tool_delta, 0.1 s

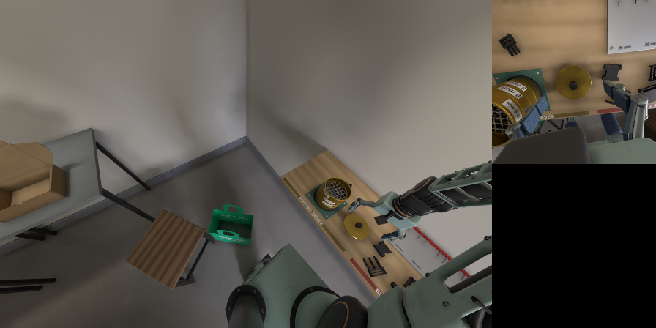R 473 662 161, 1 100 0, 64 -1 -77, 126. Base. Camera 1563, 0 84 55, 100 0 0

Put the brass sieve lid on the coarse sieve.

R501499509500500500460 B500500500
